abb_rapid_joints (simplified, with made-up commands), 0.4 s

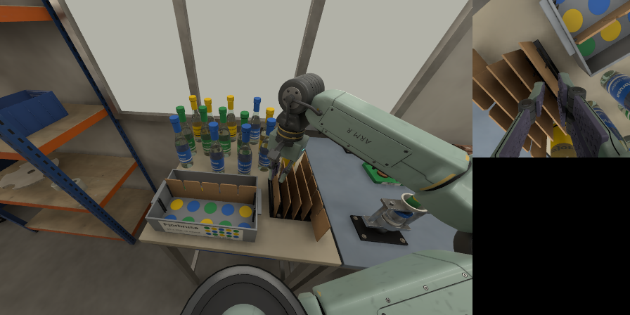R joints 79 105 -65 122 -63 102 -97, 577 -87 142, 0 1 -100, 55 83 1, 18. Torso joints 610. Base. Head 6 42. Camera 239 9 506, 74 8 -67, 11 -99 0
MoveAbsJ [78.8,105.3,-65.3,121.6,-63.2,101.6,-97.4], v10, fine, tool0;
g_MoveTo 18.0;
Set_torso [610.2];
Set_base [0.0,0.0,0.0];
Set_head [6.1,42.1];

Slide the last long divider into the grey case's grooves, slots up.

MoveAbsJ [87.2,105.5,-68.7,113.5,-67.0,102.4,-141.6], v300, fine, tool0;
Set_torso [608.9];
Set_base [-0.2,0.2,0.0];
Set_head [6.0,42.0];
